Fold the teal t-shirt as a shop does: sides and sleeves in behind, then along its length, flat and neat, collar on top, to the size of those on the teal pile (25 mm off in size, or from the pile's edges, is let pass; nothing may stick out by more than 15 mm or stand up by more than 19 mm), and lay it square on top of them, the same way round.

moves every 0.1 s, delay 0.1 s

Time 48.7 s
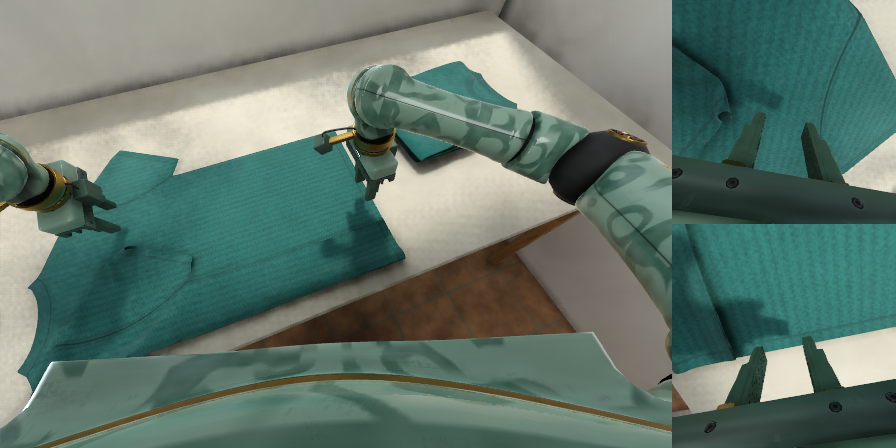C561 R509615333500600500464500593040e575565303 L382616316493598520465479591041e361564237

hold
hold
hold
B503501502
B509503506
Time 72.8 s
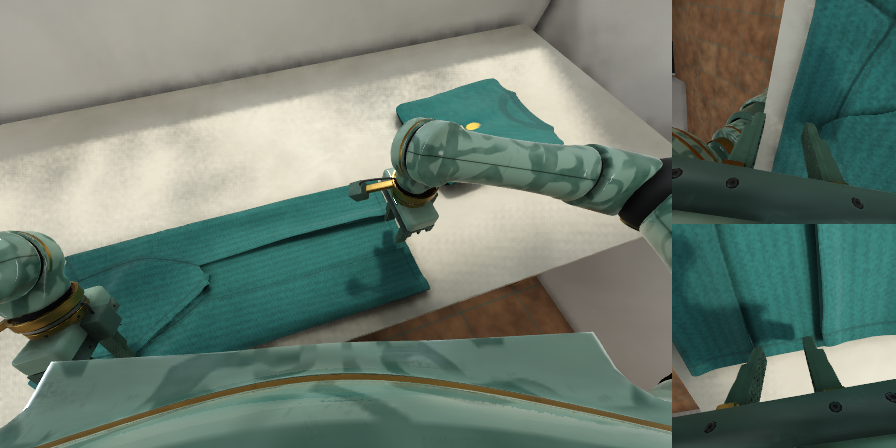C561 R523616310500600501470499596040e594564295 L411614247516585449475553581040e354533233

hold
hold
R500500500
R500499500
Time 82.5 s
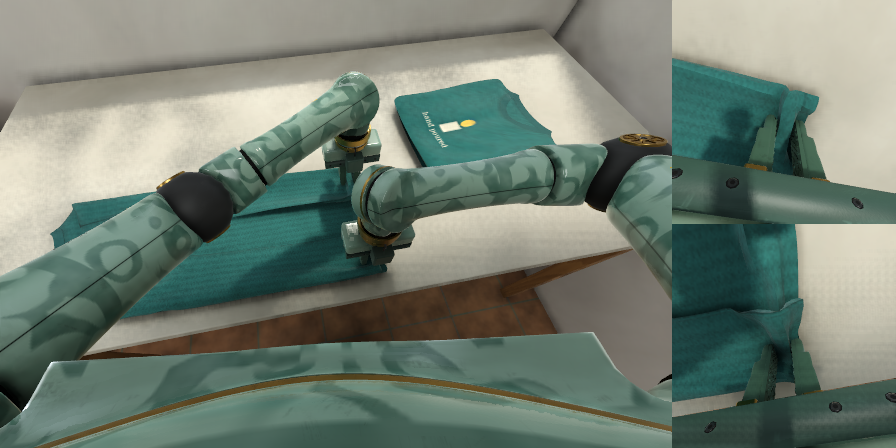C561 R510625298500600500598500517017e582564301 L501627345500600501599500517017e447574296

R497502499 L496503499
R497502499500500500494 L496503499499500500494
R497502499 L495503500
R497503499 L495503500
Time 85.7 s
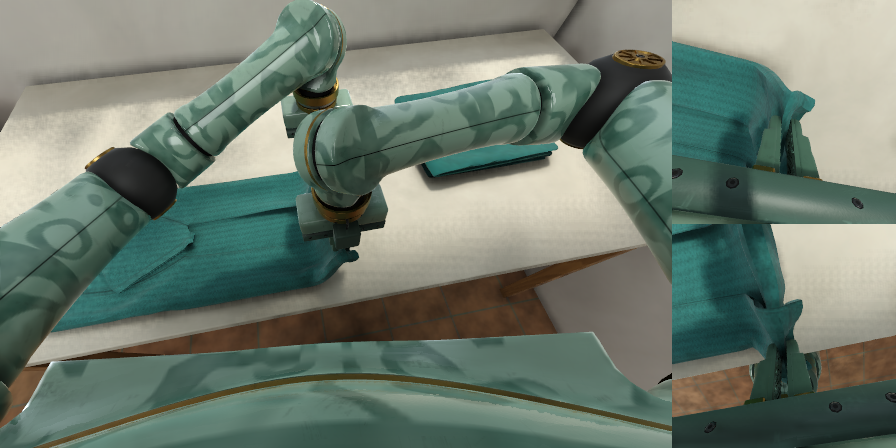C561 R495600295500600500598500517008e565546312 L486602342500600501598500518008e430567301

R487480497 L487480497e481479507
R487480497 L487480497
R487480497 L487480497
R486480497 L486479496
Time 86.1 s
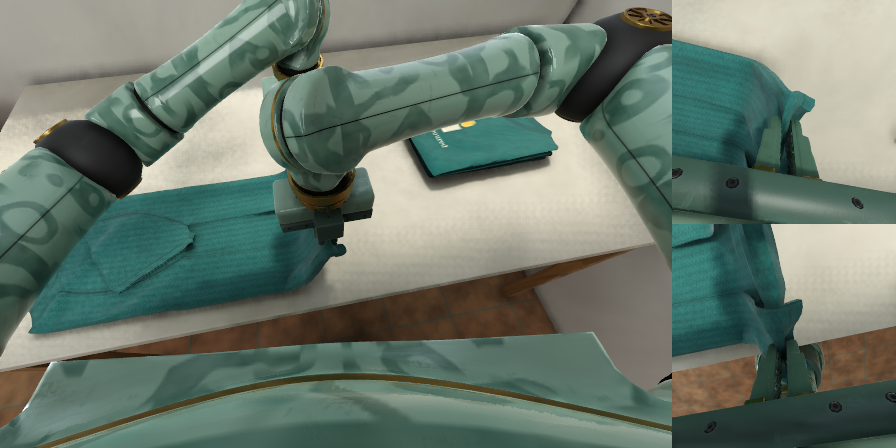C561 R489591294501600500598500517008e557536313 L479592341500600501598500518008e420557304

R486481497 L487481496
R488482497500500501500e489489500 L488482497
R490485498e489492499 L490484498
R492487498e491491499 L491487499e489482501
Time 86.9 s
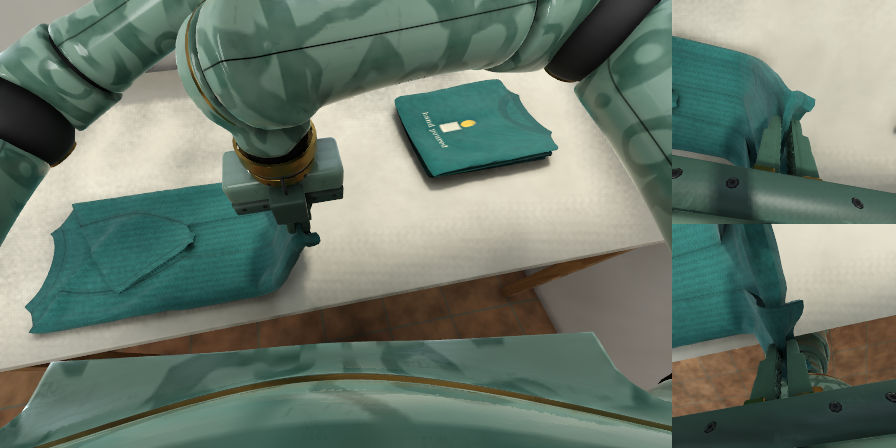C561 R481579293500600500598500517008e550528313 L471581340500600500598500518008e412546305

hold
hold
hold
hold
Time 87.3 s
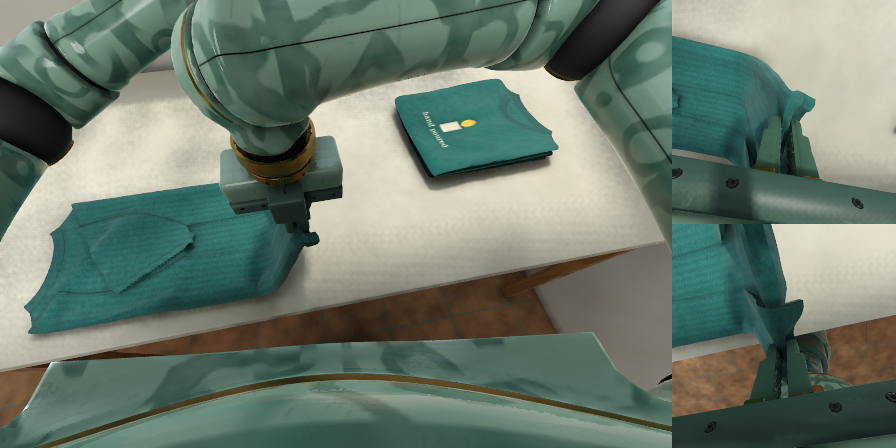C561 R481579292500600499598500517008e550528313 L471580339500600500598500518008e412546305

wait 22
B500501500
B499505500
B498512500
B498520500
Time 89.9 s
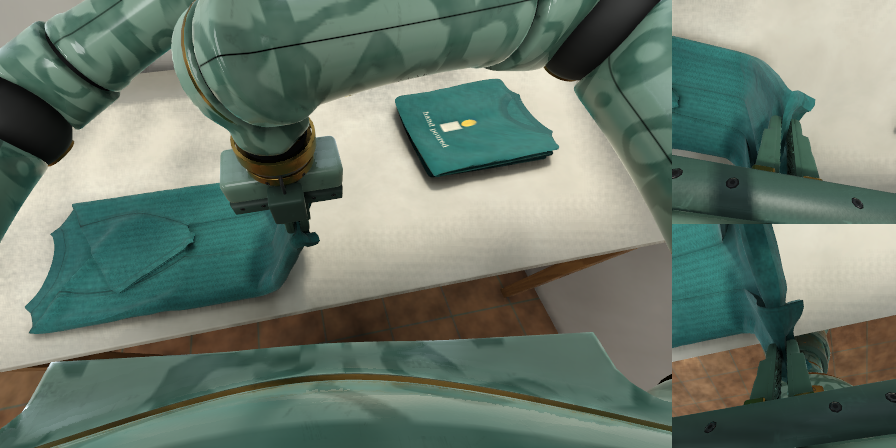C561 R480579292500600499598500517008e550528313 L471580339500600500598500518008e411546305

B497527500
B495534500
B495540499
B494545499
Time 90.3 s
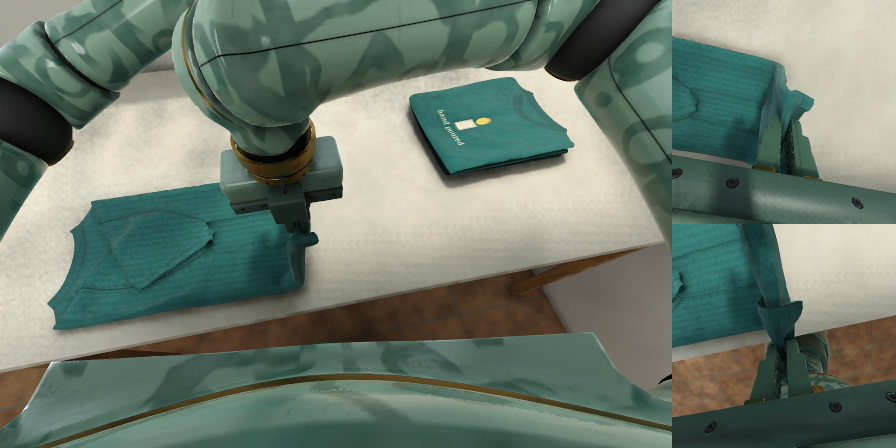C561 R480579292500600499598500517008e550528313 L471580339500600500598500518008e411546305

B493549500
B493551500
B494553500
B493554500
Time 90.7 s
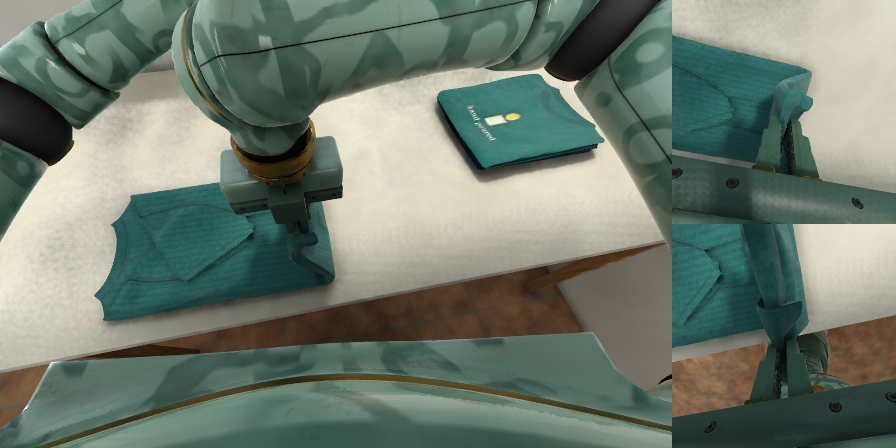C561 R481579292500600499598500517008e550528313 L471580339500600500598500518008e412546305

B493554500
B493553500
B493550499
B494546499
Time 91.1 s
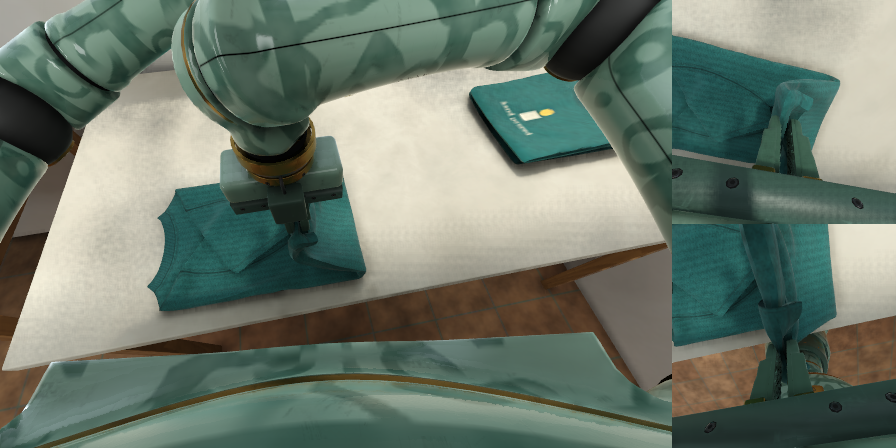C561 R481579292500600500598500517008e550528313 L471580339500600500598500518008e412546305

B495543500
B495537500
B496530500
B497523500
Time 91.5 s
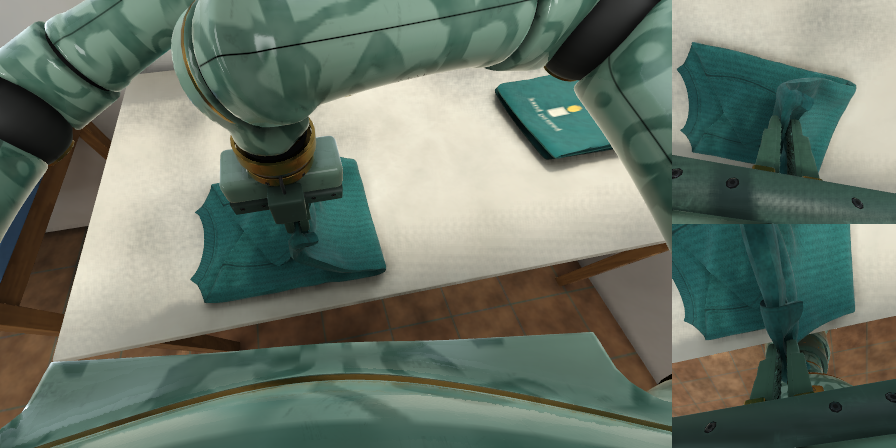C561 R481579292500600499598500517008e551528313 L471580339500600500598500518008e412546305

B498516500
B499509500
hold
hold
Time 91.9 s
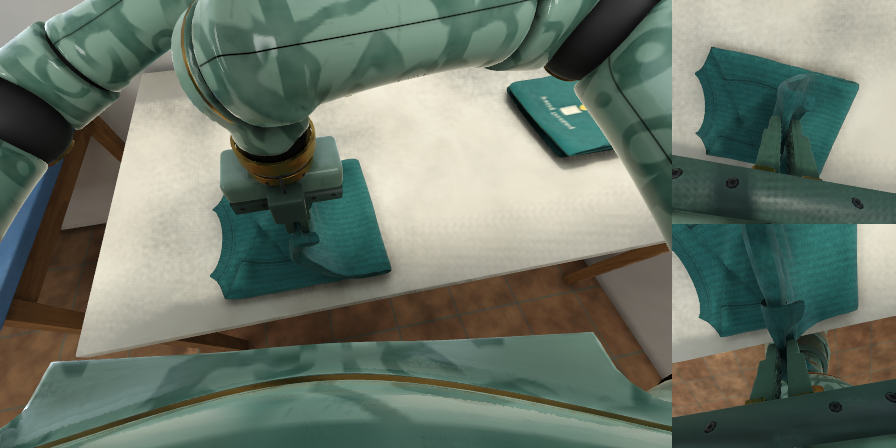C561 R481579292500600500598500517008e550528313 L471580339500600500598500518008e412546305

hold
hold
hold
hold
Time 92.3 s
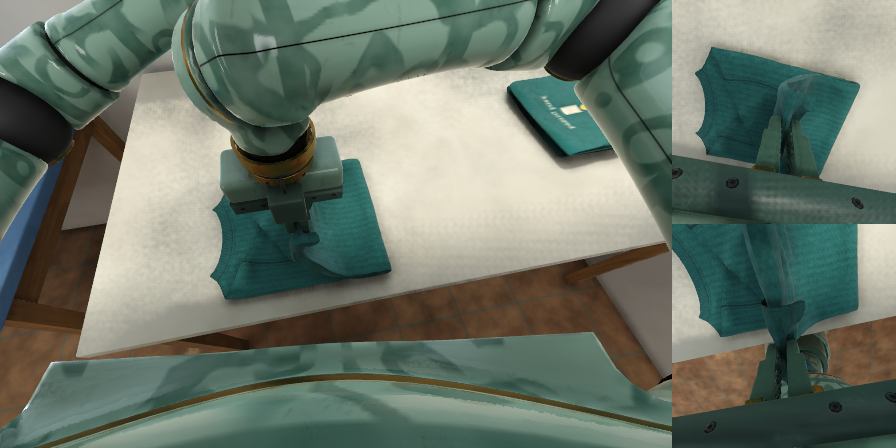C561 R481579292500600500598500517008e550528313 L471580339500600500598500518008e412546305

hold
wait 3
R499501499 L499501499
R497504499500500499500 L497503499500500499500
R494507499501500498500 L494507499500500498500
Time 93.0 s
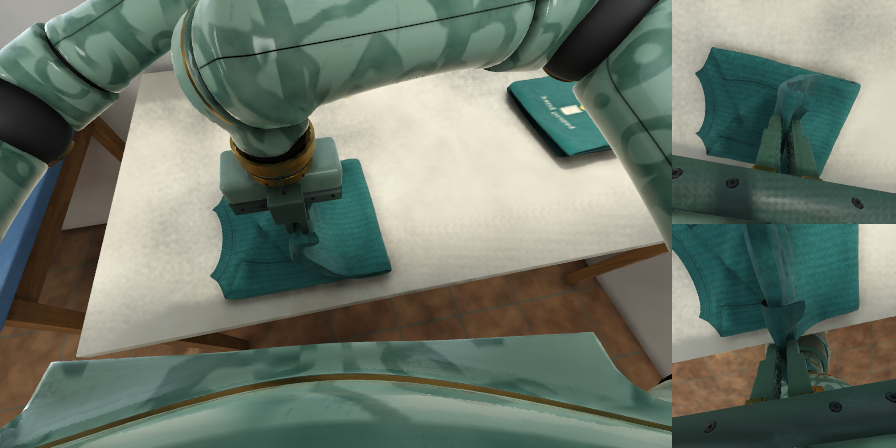C561 R480579292500600499598500517008e550528313 L471581339500600500598500518008e411546305

R491509498501500498500 L491510499500500498500
R489512497 L489512498
R488514498500500499500 L487514498501500499500
R487516498 L486516498501500498500
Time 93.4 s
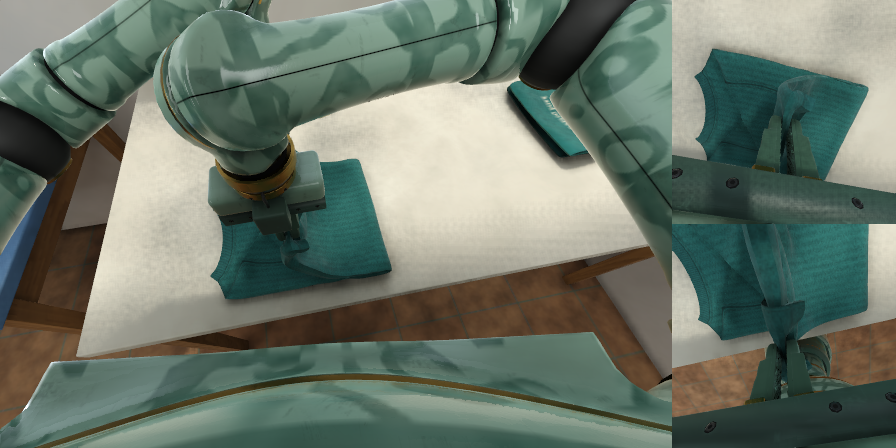C561 R475585292503600500598497517008e543531313 L466587339503600501598497518008e406553302

R486517497501500499500 L486516498
R486517497501500498500e482513496 L486516498500500499500
R486516497e483515496 L486516497500500499500
R487516497501500499500e485513496 L487516497500500499500
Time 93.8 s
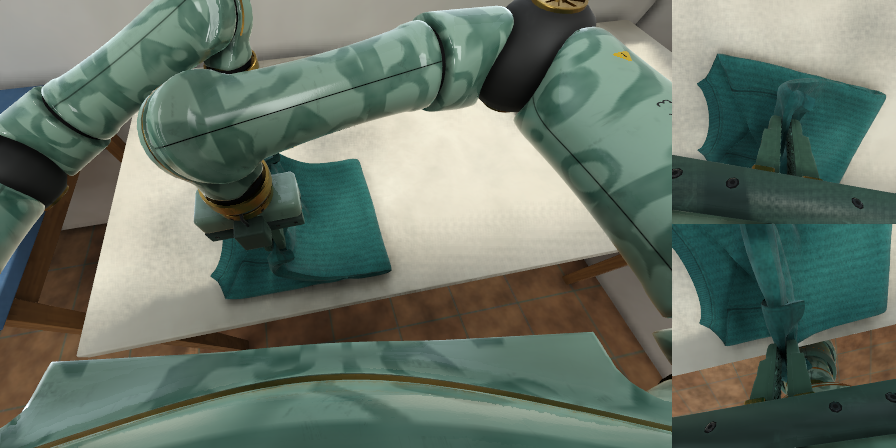C561 R470592291505600501598495517008e537535312 L461593338505600501598495518008e402558298

R488515498501500499500 L488515498500500499500
R489513498500500499500 L489514498501500498500
R490514497500500499500 L490514498
R490515497 L490515498
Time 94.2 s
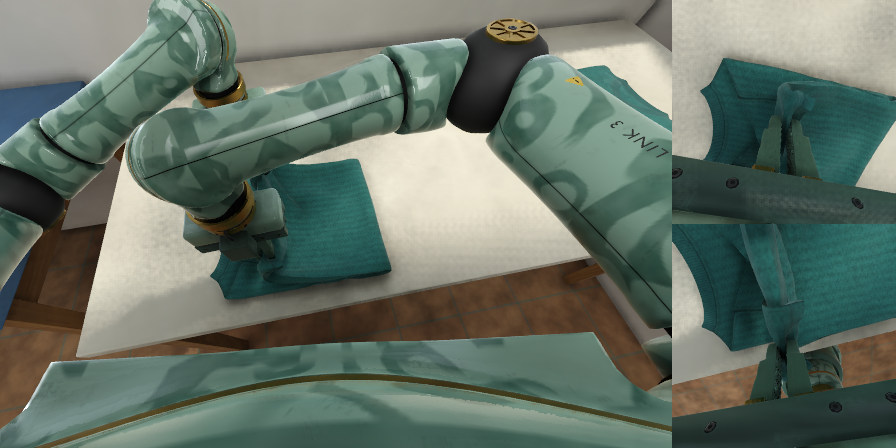C561 R465599290508600501598492517008e531540310 L455600337508600501598492518008e398564294

R490515498501500499500 L489516498500500499500e496516488
R489516498 L489516498
R489516497 L489516497501500499500
R490516497500500499500 L489516497501500499500
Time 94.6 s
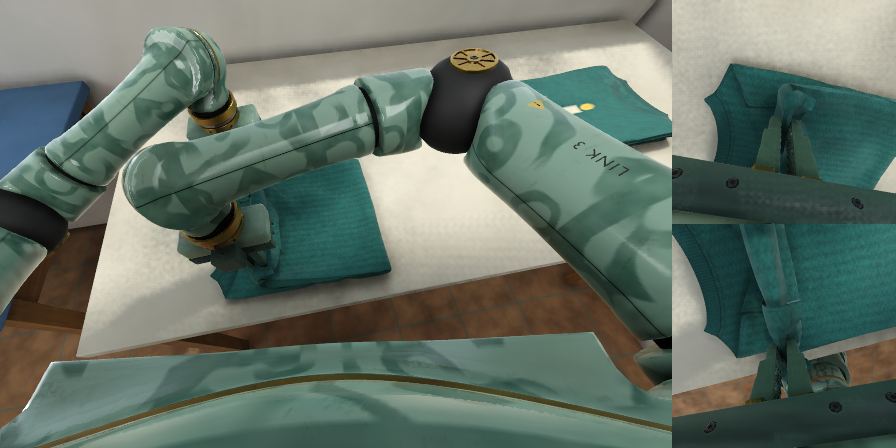C561 R460606289509600502598491517008e525544307 L450607337509600501598491518008e396571289

R490516497 L490516498500500499500
R490515498 L490515498500500499500
R491514498501500499500e490513492 L490514498
R492513498 L492513498501500499500
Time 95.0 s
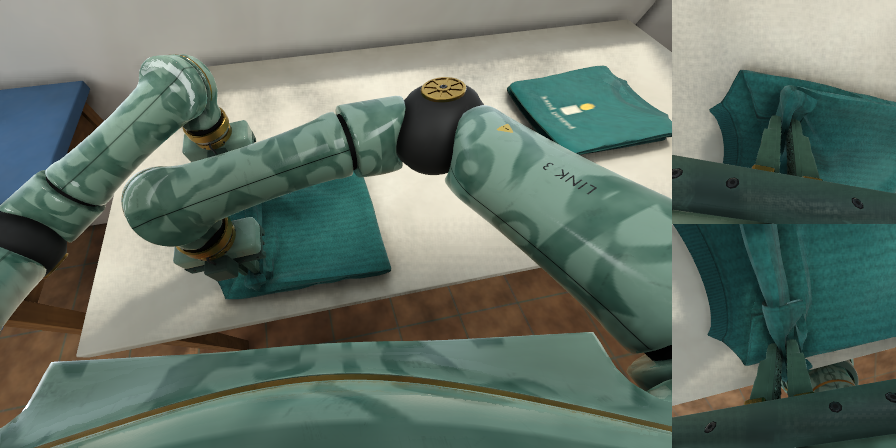C561 R455613289511599501598489517008e520549304 L446614336511599502598489518009e393576283

R492512497 L493512498
R493510498500499499500 L494510498500500499500
R495508499 L494508499500500499500
R497505499501500499500 L496505499500500499500
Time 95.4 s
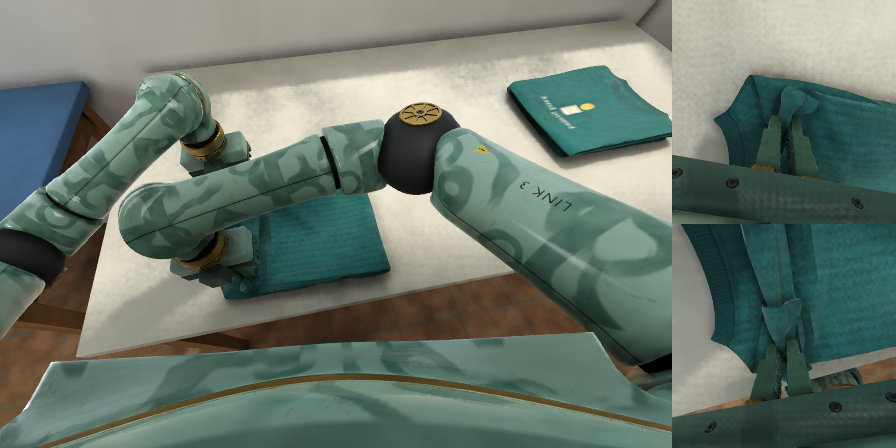C561 R452618288513599502598487518008e516553301 L443620335512599502598488517009e392579280

R498503499 L498503499
L500501499500500499500
hold
hold
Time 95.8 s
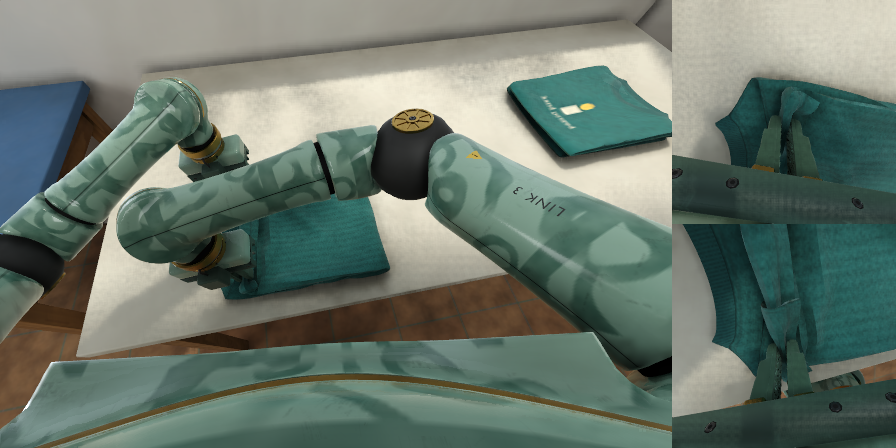C561 R451620288513599503597486518008e514554300 L442621335514599502598486517009e391580278

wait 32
R501501500500500499500 L500501500
R502503500 L501502500501500499500
R502503500500500499500 L503503500
R503503500500500499500 L504503500500500499500
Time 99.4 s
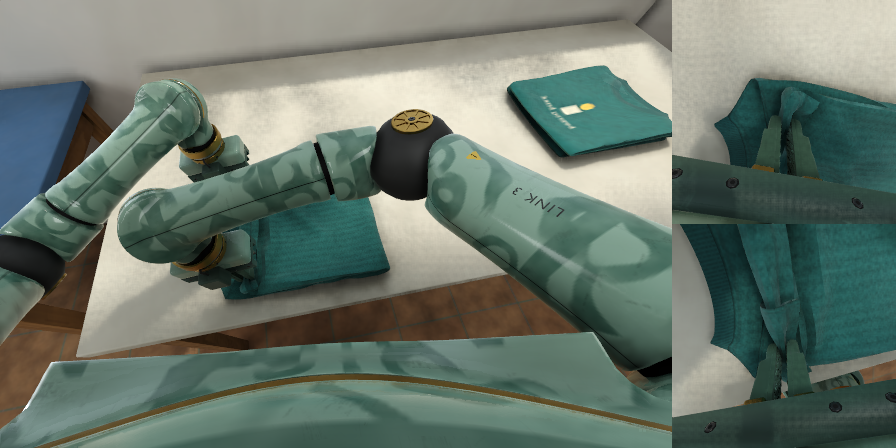C561 R452620288514599503597486518008e514554300 L442621335514599503597485517009e391580278

R503502500500500498500 L504502501500500498500
R504501500501500498500 L504501501
R504500500501500498500 L505500500501500498500
R504500501500500498500 L506500500501500497500
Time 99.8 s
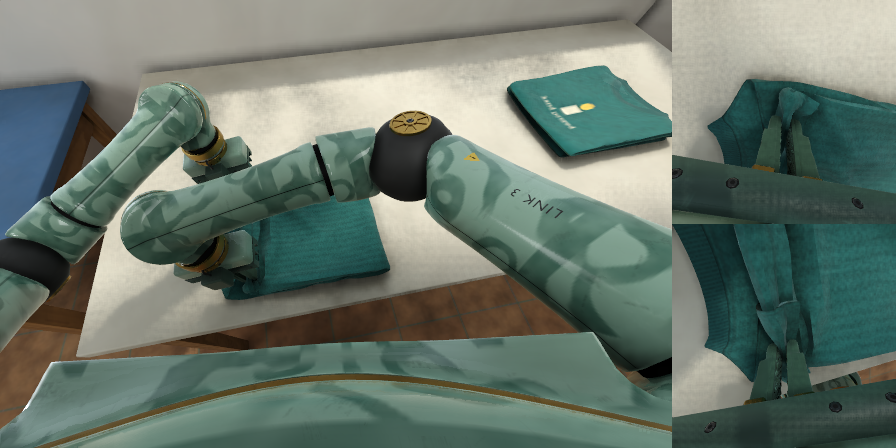C561 R453621288517599503597483517008e514554299 L444622335516599503597483517008e392581277

R504501501500500497500 L506501501
R505501501501500497500 L505501501500500498500
R504500500501500498500 L505500500500500497500
R503499500500500498500e500503499 L504500500500500497500
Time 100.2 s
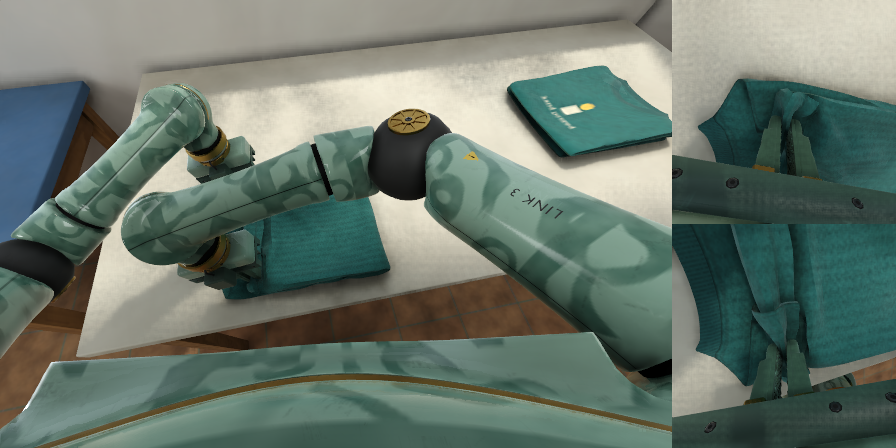C561 R455621289520598504596479517008e513554299 L446623336520598504596480517008e393582277

R503499500500500498500e500507498 L503500500501500498500
R503500500501500498500e500509497 L503499500501500498500e503505497
hold
hold
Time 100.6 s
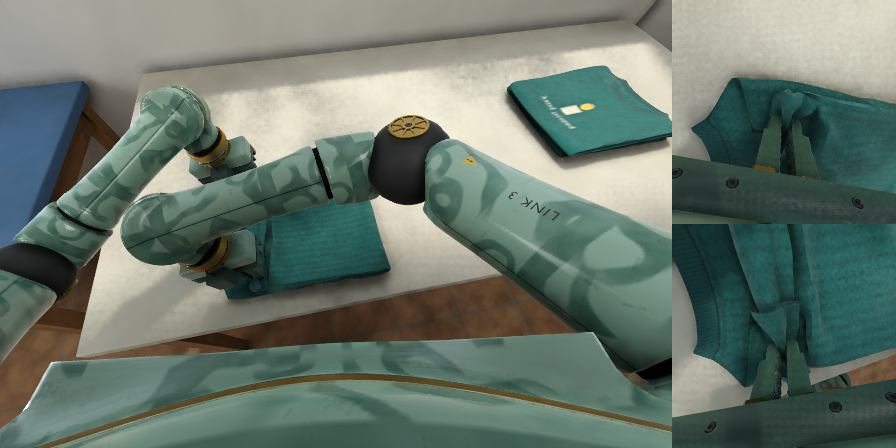C561 R456621289523597504596476517008e514556299 L447623336523597504596476517008e394584276

hold
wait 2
R500498500500500501500 L500498500500500501500
R500495500499500502500 L500496500499500502500
R502492499499500503500 L500492500499500503500
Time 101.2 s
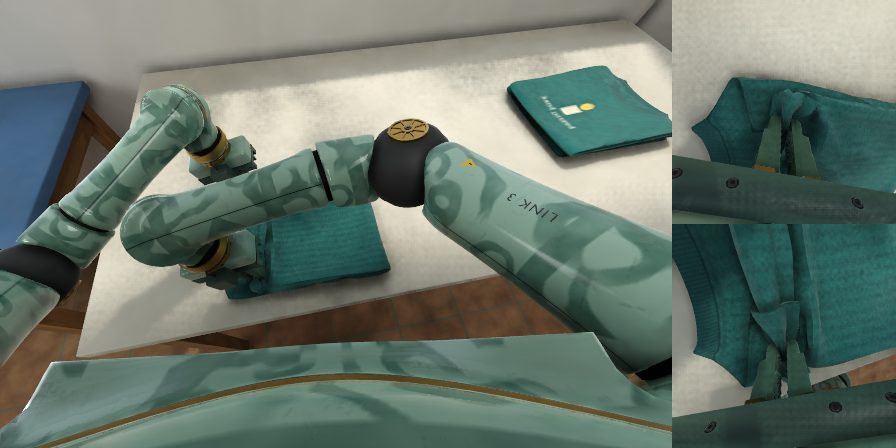C561 R456621289523597505596477517008e514556299 L448622336523597504596477517008e394584277

R503489500499500503500 L501489500500500503500
R503487500499500503500 L501487499500500503500
R503486500500500502500 L501485499499500503500
R506485501 L504485500
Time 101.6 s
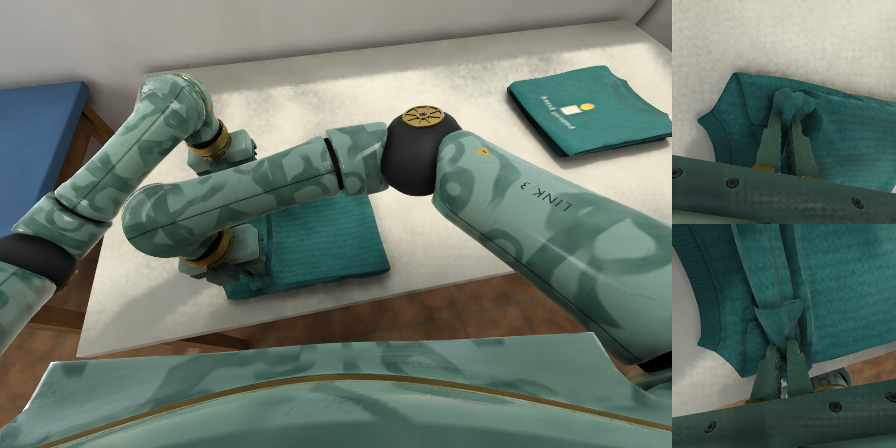C561 R457616289518598503597482517008e517554302 L448618336518598504597481517008e394581279

R509484502 L507483501500500499500
R512482502 L512481502
R515479502500500499500e513486509 L515480502
R519478503 L519478503
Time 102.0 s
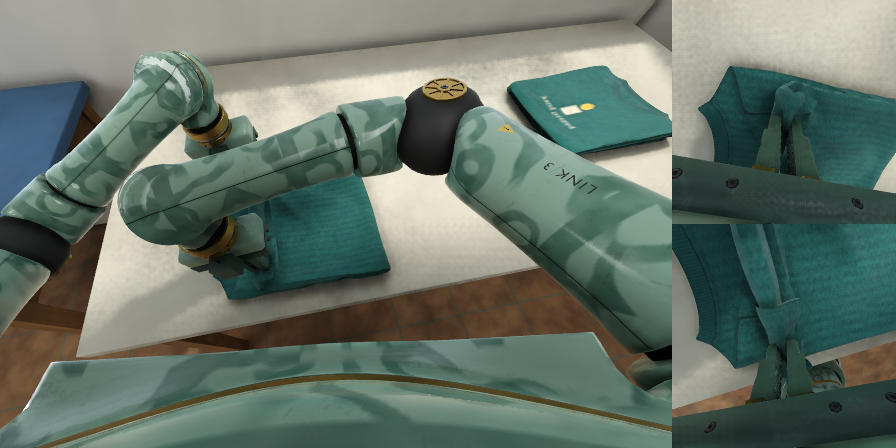C561 R461609290517598504597482517008e521548305 L451611337518598503597482517008e394576284

R522477504 L522476503500500499500
R523476504500500499500 L524475504
R524476504500500498500 L525476504500500499500
R525476505 L526475504
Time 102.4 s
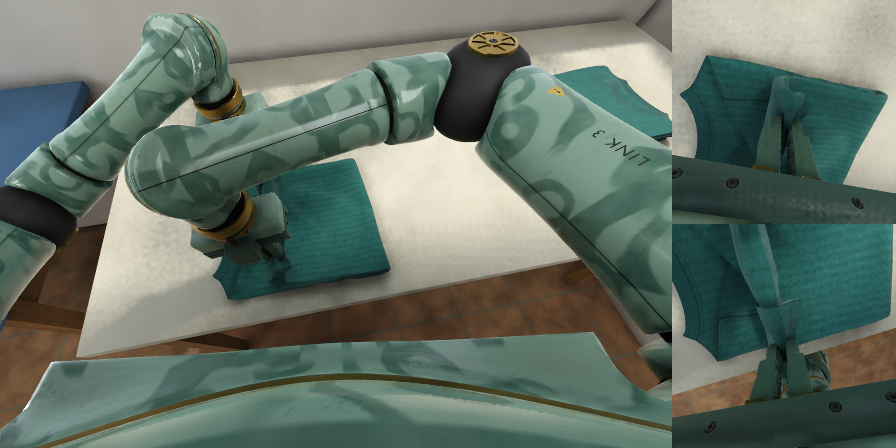C561 R470599291518598504597482518008e529540309 L460601338518598503597481517008e399570291

R525476505e523481507 L526475504500500499500
R524477504e522483505 L525477504500500498500
R523478504500501498500e519481503 L524478504
R522478504500501497500 L522478503501500498500
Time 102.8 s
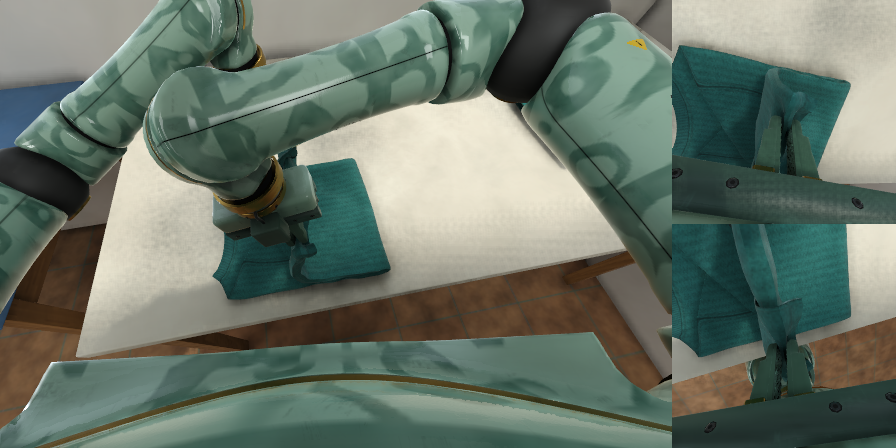C561 R480589293519598504597481518008e539531312 L471590340520598503596480518008e406562298

R522478504500500497500 L521478503501500498500
R522477504 L522477504501500498500e518487510
R522476504500500497500 L522476504501500497500e519487509
R522476504500500497500 L522476503e518485508
